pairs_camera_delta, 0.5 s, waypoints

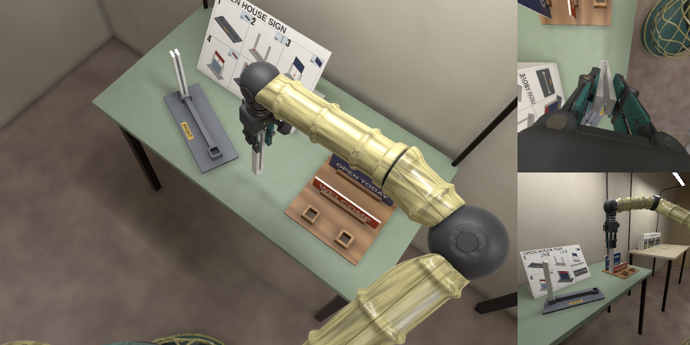R 0 -86 1092, -2 42 91, -81 53 -26, 23. Camera 1237, 2 -41 -91

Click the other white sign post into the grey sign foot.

position x=-123 y=-76 z=+51 rotation rx=+0.4 ry=+3.0 rz=+7.4 grip=-23
